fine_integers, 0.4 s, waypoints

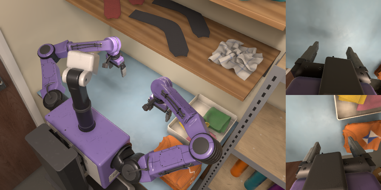R 382 -129 212, 8 0 -100, 0 -100 0, 94. L 481 255 186, 14 1 -99, 0 -100 0, 94. Base. Camera -241 -493 1189, 51 39 -76, 64 -77 4
38229,-12853,21202,-31372,-33,-1189,9386,48060,25466,18631,-31282,-16,-2280,9400,0,0,0

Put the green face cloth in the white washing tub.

37948,-12770,21235,-31409,-22,-1041,9386,48038,25364,18600,-31294,-14,-2253,9400,0,1,4
